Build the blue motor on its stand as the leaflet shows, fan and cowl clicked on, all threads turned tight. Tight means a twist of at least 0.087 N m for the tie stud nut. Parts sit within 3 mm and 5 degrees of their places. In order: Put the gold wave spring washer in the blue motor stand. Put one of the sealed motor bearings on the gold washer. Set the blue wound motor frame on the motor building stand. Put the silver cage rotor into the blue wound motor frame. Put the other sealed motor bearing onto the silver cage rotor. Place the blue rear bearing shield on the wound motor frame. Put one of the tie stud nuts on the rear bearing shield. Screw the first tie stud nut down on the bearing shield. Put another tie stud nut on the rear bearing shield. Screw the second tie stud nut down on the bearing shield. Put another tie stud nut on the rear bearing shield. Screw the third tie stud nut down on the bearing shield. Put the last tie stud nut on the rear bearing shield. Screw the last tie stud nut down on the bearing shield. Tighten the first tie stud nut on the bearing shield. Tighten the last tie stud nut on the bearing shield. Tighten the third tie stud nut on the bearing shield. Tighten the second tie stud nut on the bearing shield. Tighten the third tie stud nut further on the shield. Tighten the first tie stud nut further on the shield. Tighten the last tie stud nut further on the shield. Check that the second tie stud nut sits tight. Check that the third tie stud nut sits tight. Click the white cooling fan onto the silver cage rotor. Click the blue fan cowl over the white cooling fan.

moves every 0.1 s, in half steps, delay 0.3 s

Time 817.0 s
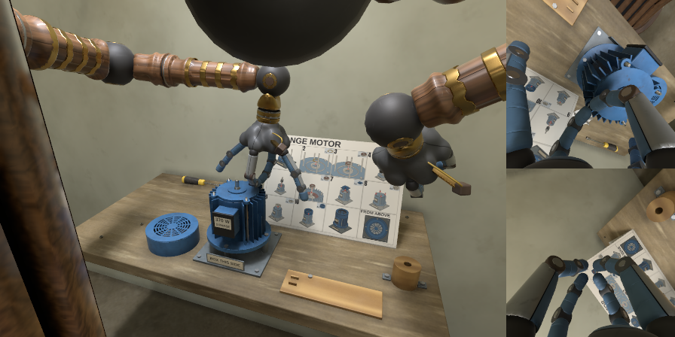C522 R586567406554557562417527548019t500481679i519500678m500519678r480500678e608466305 L499591443488599501444494417004t500512663i632500668m501489662r368500668e405511462

L498500503483584493500t500494496i492500504m498508494r508500505
L498500503483584496500i493500503r508500504e504494501
L499500502485584497500i494500503r507500504
L499502502486586500500e523492498
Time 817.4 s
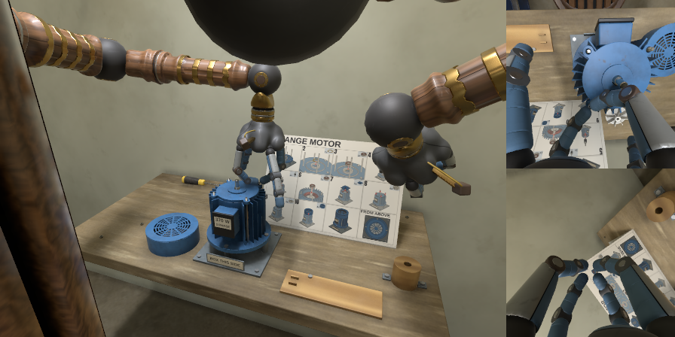C522 R586567406554557562417527548019t500481679i519500678m500519678r480500678e608466305 L499591443494600496404493471004t500512663i627500672m501489662r373500671e400507463

L499502502486588500500i496500502r504500502
L500502500487590501500
L500502500490594501500e537488495
L500502500493598500500
